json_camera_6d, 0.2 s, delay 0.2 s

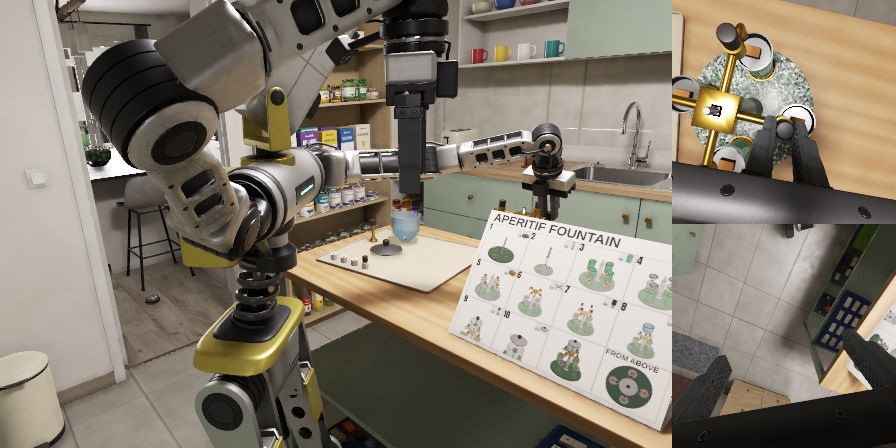R 87 -60 507, 5 96 29, 23 -29 93, 110. L 543 -28 1155, 28 80 54, 63 27 -73, 16. Base. Camera 555, -5 -96 -29
{"right": {"position": [0.087, -0.060, 0.507], "rotation": [-0.973, -0.020, 0.231, 0.226, -0.292, 0.929], "gripper": 0.110}, "left": {"position": [0.543, -0.028, 1.155], "rotation": [0.720, -0.545, 0.429, 0.634, 0.266, -0.727], "gripper": 0.016}, "base": [0.000, 0.000, 0.000]}

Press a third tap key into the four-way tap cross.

{"right": {"position": [0.088, -0.060, 0.507], "rotation": [-0.973, -0.021, 0.231, 0.227, -0.291, 0.929], "gripper": 0.110}, "left": {"position": [0.542, -0.024, 1.157], "rotation": [0.726, -0.533, 0.435, 0.633, 0.269, -0.726], "gripper": 0.009}, "base": [0.000, 0.000, 0.000]}
